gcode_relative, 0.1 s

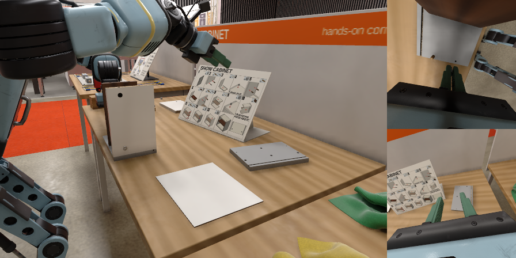R 592 -389 1083, 86 7 -50, 8 -100 0, 40. L 357 10 827, 0 0 -100, -100 0 0, 5. Base. Camera 179 -988 1139, 45 83 -33, 88 -48 1

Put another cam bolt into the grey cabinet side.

T2 G91 G1 X0.0 Y0.0 Z0.0 A0.0 B0.0 C0.0 S0.0
